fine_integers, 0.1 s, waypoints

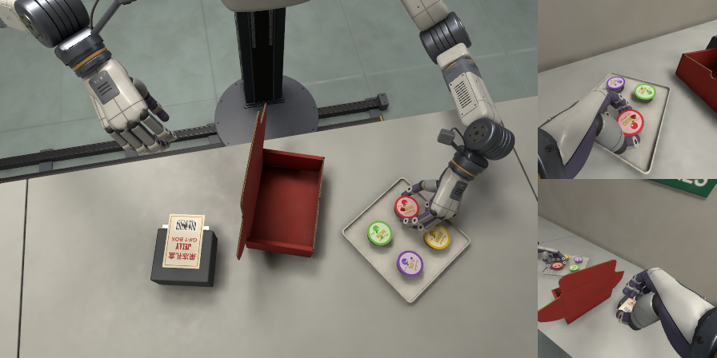R 521 -257 305, 6 39 -92, 98 17 14, 32, tips 15 23 124, 21 71 125, 4 70 125, -13 71 121, -27 73 109. L 665 217 25, -14 -51 -85, -97 26 0, 45, tips 15 -16 124, 24 -77 125, 6 -76 125, -10 -40 62, -21 -39 56. Base. Camera 873 -140 883, -36 6 -93, 18 98 -1
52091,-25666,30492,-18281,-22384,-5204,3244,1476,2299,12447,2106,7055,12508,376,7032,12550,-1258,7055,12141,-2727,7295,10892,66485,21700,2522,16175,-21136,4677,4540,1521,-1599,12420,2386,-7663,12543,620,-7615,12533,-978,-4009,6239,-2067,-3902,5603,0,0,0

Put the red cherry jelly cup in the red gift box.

52073,-25616,30516,-18419,-22391,-5175,3288,1475,2310,12447,2188,7076,12585,387,7051,12572,-1253,7115,12109,-2732,7311,10892,66506,21741,2458,16210,-21039,4756,3040,1593,-2437,12317,2341,-7163,12485,620,-7152,12434,-977,-4005,5942,-1990,-3897,5487,0,-12,1
